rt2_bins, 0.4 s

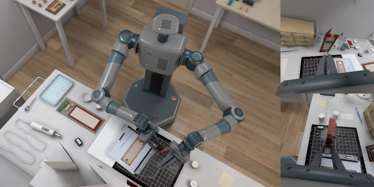R 634 178 117, 15 49 -86, 96 -28 0, 35. L 776 240 246, 58 -47 -66, -26 -88 39, 10. Base. Camera 1116 172 1676, -45 -12 -88, -34 94 4

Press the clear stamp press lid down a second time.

0 108 55 133 128 128 128 204 115 79 140 184 112 125 229 128 128 128
